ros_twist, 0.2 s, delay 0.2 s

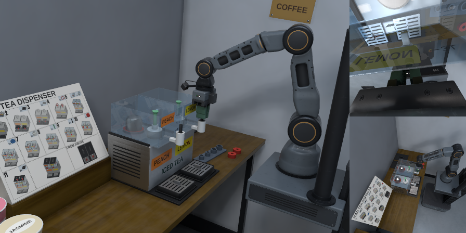R 433 78 264, 0 0 -100, 0 -100 0, 11. Base. Camera -188 1323 733, 49 -81 -33, -85 -53 6

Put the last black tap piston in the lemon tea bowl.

twist: {linear: {x: 0.000, y: 0.000, z: 0.000}, angular: {x: 0.00, y: 0.00, z: 0.00}}
gripper: {position: 0.022}
cmd_vel: {linear: {x: 0.000, y: 0.000}, angular: {z: 0.00}}
